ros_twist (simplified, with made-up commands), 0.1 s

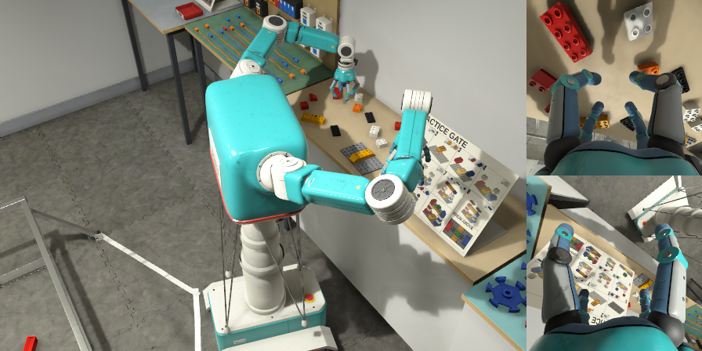R 383 -292 315, -1 0 -100, -15 99 0, 126, tips 0 -73 123, 72 0 123, 0 72 123, -72 0 123. L 475 447 64, -2 -2 -100, 100 -2 -2, 55, tips 0 36 122, 32 0 122, 0 -32 122, -33 0 122. Base. Camera -237 -1363 1375, 14 73 -67, 97 -24 -5

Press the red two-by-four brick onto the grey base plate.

right_twist: {linear: {x: 0.000, y: 0.000, z: 0.000}, angular: {x: 0.00, y: 0.00, z: 0.00}}
right_gripper: {position: 0.126}
right_thumb: {thumb_x: 0.000, thumb_y: 0.000, thumb_z: 0.000}
right_index: {index_x: 0.000, index_y: 0.000, index_z: 0.000}
right_middle: {middle_x: 0.000, middle_y: 0.000, middle_z: 0.000}
right_ring: {ring_x: 0.000, ring_y: 0.000, ring_z: 0.000}
left_twist: {linear: {x: 0.011, y: 0.208, z: -0.023}, angular: {x: 0.03, y: -0.05, z: 0.91}}
left_gripper: {position: 0.064}
left_thumb: {thumb_x: 0.000, thumb_y: 0.000, thumb_z: 0.000}
left_index: {index_x: 0.000, index_y: 0.000, index_z: 0.000}
left_middle: {middle_x: 0.000, middle_y: 0.000, middle_z: 0.000}
left_ring: {ring_x: 0.000, ring_y: 0.000, ring_z: 0.000}
cmd_vel: {linear: {x: 0.000, y: 0.000}, angular: {z: 0.00}}
